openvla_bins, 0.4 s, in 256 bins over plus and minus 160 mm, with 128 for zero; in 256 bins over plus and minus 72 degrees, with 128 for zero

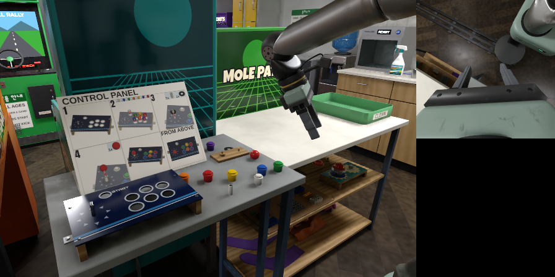R 274 -26 705, 48 86 17, -40 38 -83, 66. Base. Camera 456, -1 -92 -38

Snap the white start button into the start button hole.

99 139 154 127 65 108 137 128 128 128
